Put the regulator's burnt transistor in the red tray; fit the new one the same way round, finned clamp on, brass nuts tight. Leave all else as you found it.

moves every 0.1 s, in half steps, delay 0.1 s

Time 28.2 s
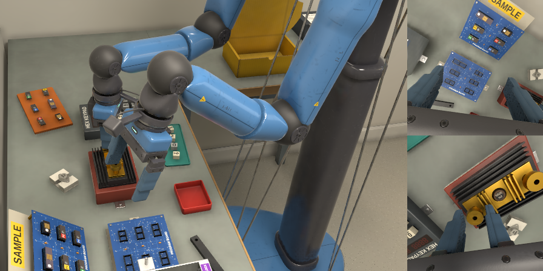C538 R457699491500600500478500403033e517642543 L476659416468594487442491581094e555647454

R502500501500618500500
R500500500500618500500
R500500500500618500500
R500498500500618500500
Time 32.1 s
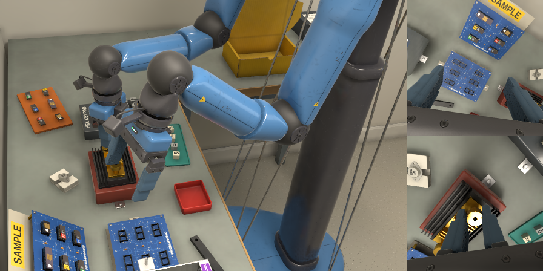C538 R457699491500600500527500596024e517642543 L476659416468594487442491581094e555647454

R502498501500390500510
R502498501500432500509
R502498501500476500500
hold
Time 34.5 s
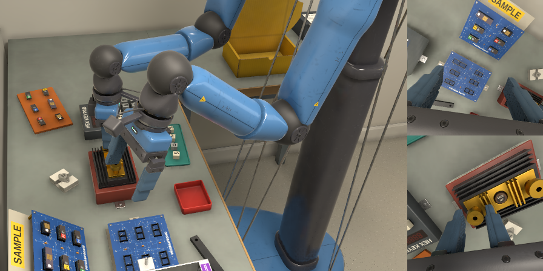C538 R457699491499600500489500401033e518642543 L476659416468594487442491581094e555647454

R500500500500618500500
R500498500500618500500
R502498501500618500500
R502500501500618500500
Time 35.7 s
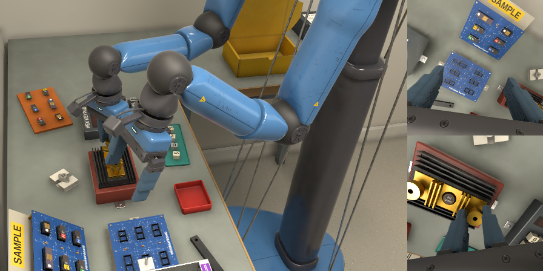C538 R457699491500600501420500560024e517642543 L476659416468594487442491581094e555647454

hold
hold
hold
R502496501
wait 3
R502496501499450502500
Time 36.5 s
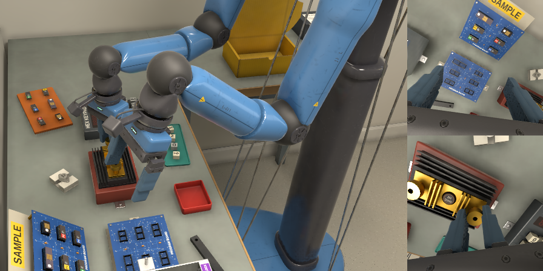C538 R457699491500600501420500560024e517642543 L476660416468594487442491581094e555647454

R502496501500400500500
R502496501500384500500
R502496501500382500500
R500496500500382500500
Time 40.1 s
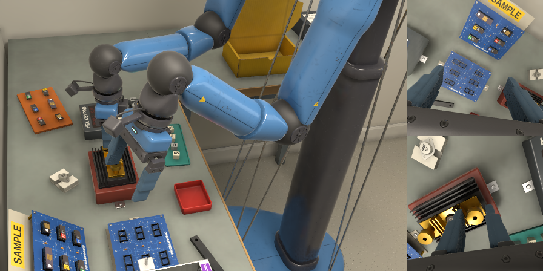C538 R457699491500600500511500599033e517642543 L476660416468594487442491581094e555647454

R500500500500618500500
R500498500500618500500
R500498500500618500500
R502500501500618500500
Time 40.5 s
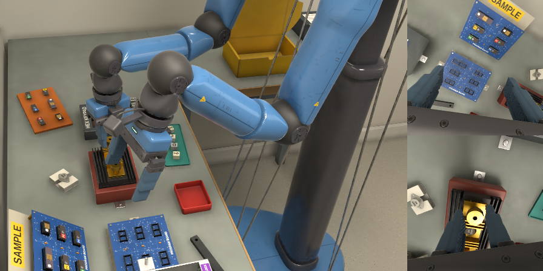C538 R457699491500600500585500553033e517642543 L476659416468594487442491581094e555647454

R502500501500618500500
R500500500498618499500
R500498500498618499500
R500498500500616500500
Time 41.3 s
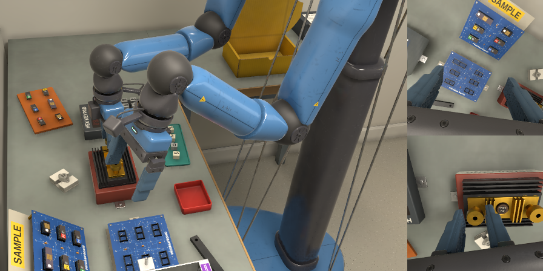C538 R457699491500600500533500406033e518643543 L476659416468594487442491581094e555647454

R500498500500618500500
R500500500500618500500
R502500501498618499500
R502500501498618499500
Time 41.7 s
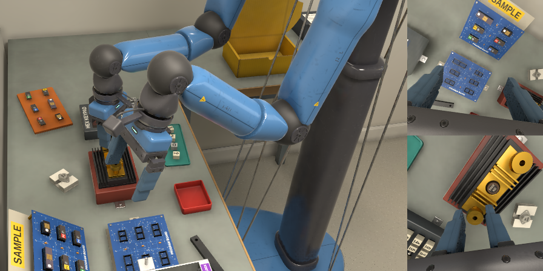C538 R457699491500600500447500415033e517642543 L476659416468594487442491581094e555647454

R500500500500618500500
R500498500500618500500
R500498500500618500500
R500500500500618500500
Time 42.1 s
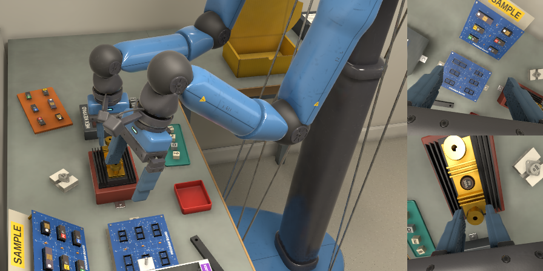C538 R457699491500600500401500489033e517642543 L476659416468594487442491581094e555647454

R500500500500610500479
R502500501500568500500
hold
hold
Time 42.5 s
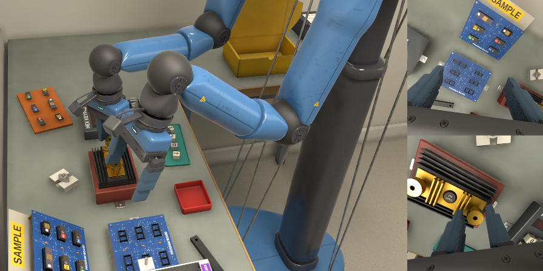C538 R457699491500600500419500559032e517642543 L476659416468594487442491581094e555647454

R500498500500500500500
hold
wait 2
R500498500500450500500
R500498500500400500500
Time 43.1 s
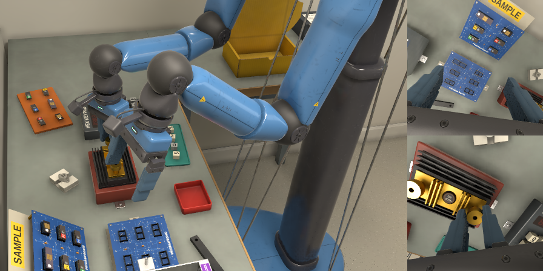C538 R457699491500600500420500560024e517642543 L476659416468594487442491581094e555647454

R500498500500384500500
R501498498500384500500
R501498498500382500500
R501498498500382500500
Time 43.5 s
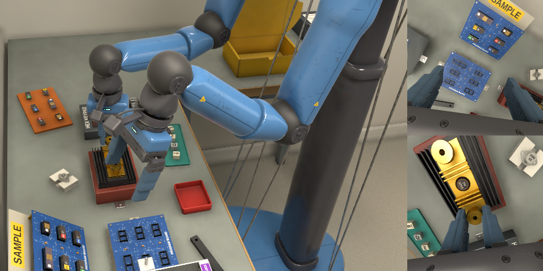C538 R457699491500600500402500483024e517642543 L476659416468594487442491581094e555647454

R503498499500382500500
R503498499500382500500
R503498499500382500500
R503498499500382500500
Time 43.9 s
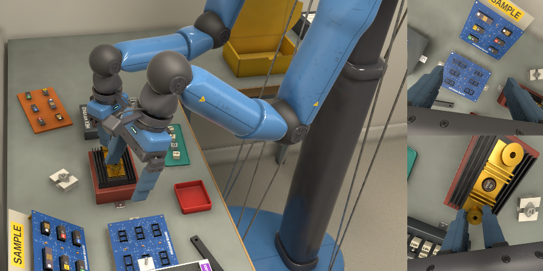C538 R457699491500600500452500412024e517642543 L476660417468594487442492581094e555647454

R502498501500382500500
R502498501500382500500
R502498501500384500500
R502498501500382500500
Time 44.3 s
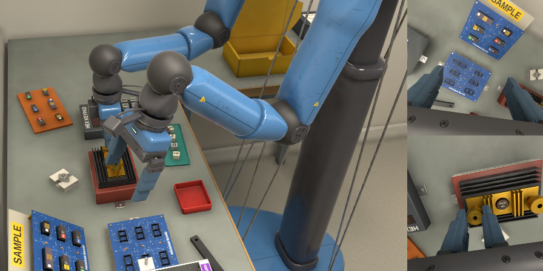C538 R457699491500600500539500408024e517642543 L476660416468594487442491581094e555647454

R502498501500382500500
R502498501500382500500
R502498501500382500500
R502498501500382500500
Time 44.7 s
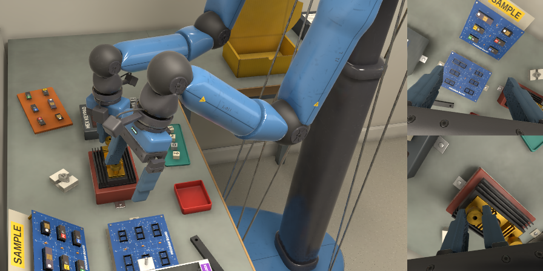C538 R457699491500600500596500473024e517642543 L476660416468594487442491581094e555647454

R502498501500382500500
R502498501500382500500
R502498501500382500500
R500498500500384500500
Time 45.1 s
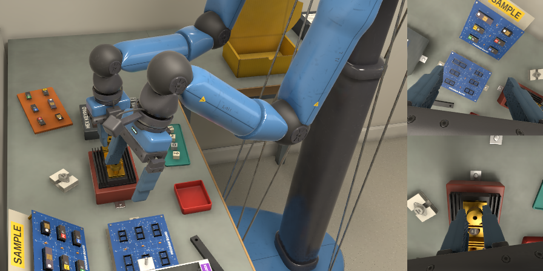C538 R457699491500600500581500559024e518642543 L476659416468594487442491581094e555647454

R500498500500382500500
R500496500500382500500
R500494500500382500500
R500494500500390500500
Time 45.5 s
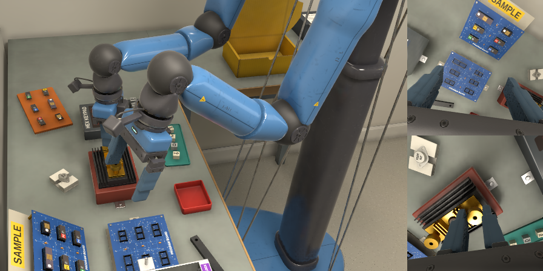C538 R457698491500600500504500600024e517642543 L476659416468594487442491581094e555647454

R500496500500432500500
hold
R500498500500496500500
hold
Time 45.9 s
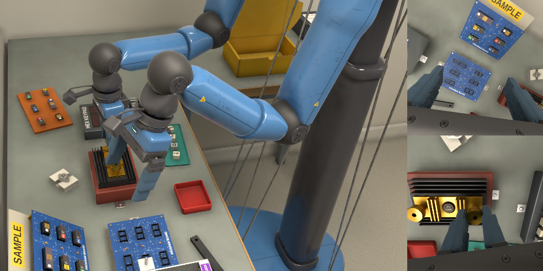C538 R457698491500600500454500589024e517642543 L476659416468594487442491581094e555647454

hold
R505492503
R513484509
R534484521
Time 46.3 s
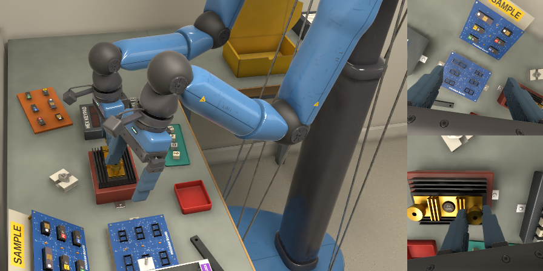C538 R457697491500600500453500588024e517642543 L476660416468594487442491581094e555647454

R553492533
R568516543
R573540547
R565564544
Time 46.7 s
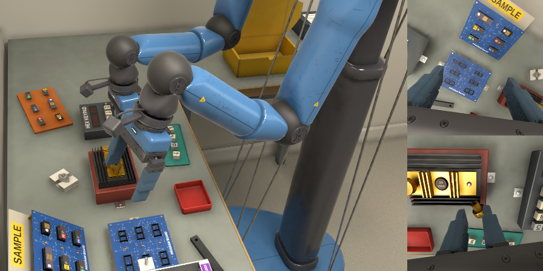C538 R468696498500600500453500588021e527647551 L476660416468594487442491581094e555647454

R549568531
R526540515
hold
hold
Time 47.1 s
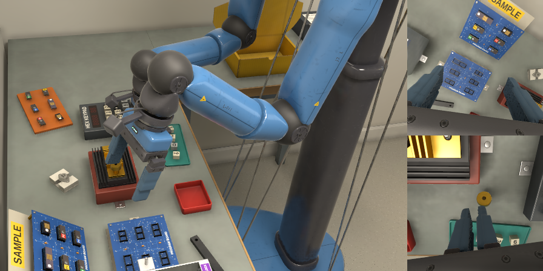C538 R478708505500600500453500588012e537650559 L476659417468594487442491581094e555647454

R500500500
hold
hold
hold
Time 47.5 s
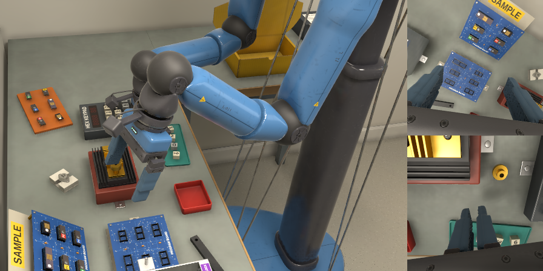C538 R478708505500600500453500588012e537650559 L476660416468594487442491581094e555647454

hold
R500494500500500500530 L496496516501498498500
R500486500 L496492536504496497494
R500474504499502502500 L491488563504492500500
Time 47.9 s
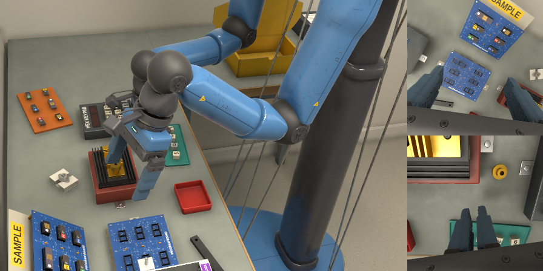C538 R478708505500600500453500588012e537650559 L476659418469594487442491581094e555647454

R498464513498504504500 L486484587504488500489
R493456532497514510500 L482486603506486501500
R489450553496524516500 L481490609509486504495
R485450575494530521500 L482498612509486504500
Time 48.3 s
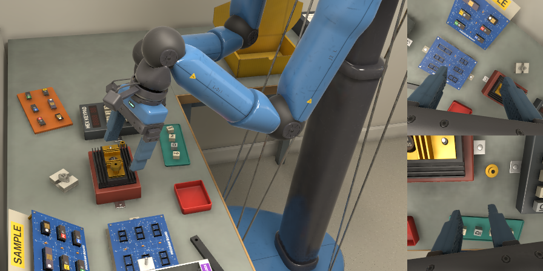C538 R478700508496600499458499591042e539650562 L473656435470595488435489575083e554647459

R481454591491534522500 L483506610510486503495
R479460601489538526500 L484514608512488499500
R480466604488538525500 L483520606513488495495
R479476606486536524500 L483530606514486489500
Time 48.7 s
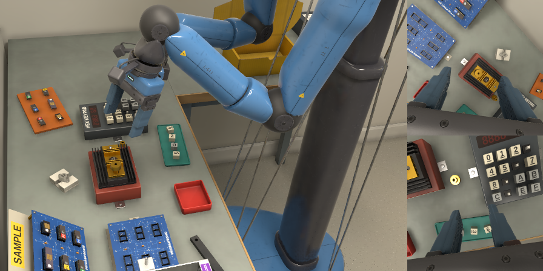C538 R474690527479598495483501598042e552651572 L469658460469595492428482567073e553647465

R479484601486534524500 L487540603512486484495
R482492585485530522500 L490548598508486479500
R486500564488522516500 L491556589507484477495
R490502538493512510500 L489566584507484481500
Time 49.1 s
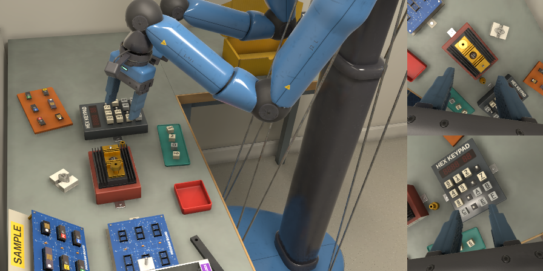C538 R469686548461592492507512599042e568648574 L466666483481598496419486557063e547645471

R496502513498506504500 L490574578506486487495
L492582570505486489500
R502502501502500501500 L492590561506484492495
L492594552506484492500
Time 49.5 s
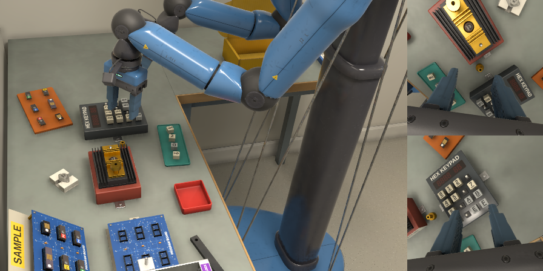C538 R468686553457590491513516598042e571648573 L464683500494600499412495547053e542642477

R500500500 L496594545506486492497
L497584534505488494500
L496570525504490496500
L496542513504492497500
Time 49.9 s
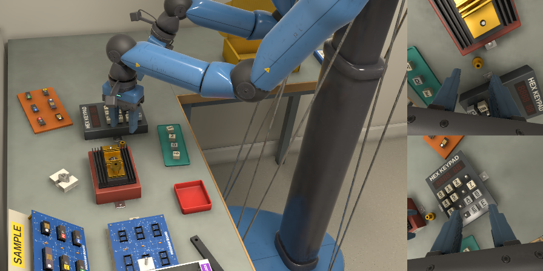C538 R468687554456589492512515598042e571647573 L463703511500600502407499537045e538640481

L498518504
hold
hold
hold
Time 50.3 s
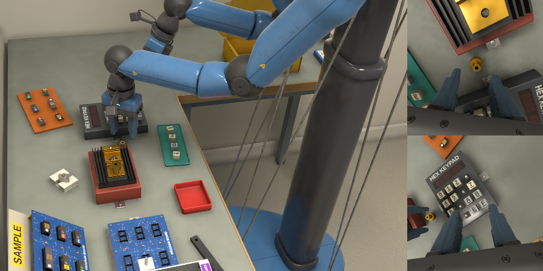C538 R468687553456590492512515598042e571647573 L462709512502600503406500533045e535638482

L500500500
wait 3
R500500500
hold
hold
L500506500496502503491
L500516500492506503483
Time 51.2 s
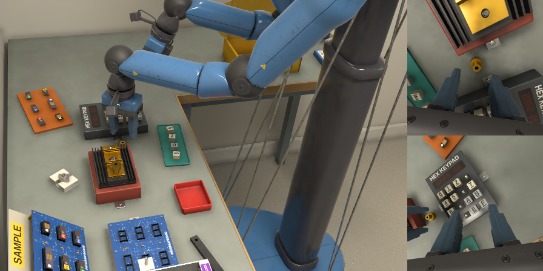C538 R468687553456589492512515598042e571647573 L462709512501600504406500533045e536639482

L502524501490506502500
L499528502492504503500
L500528500
L500520500499502502500
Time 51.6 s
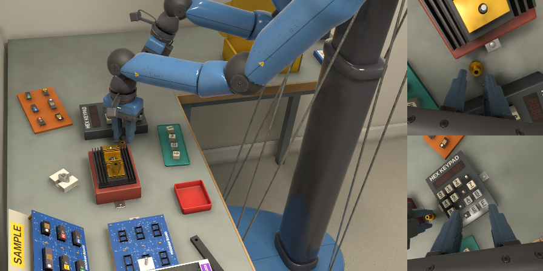C538 R468687553456589492512515598042e571647573 L462714513499600497407500537028e535638484

L500512500
L500506500
hold
hold
